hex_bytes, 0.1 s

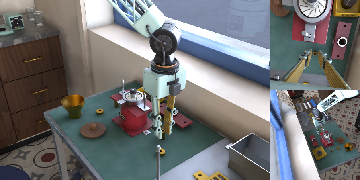R 86 634 833, 0 100 0, 81 0 59, 30. Base. Camera 677, -1 49 87, 100 2 0

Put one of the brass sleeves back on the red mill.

7F87FF80E800800800D3D800800800
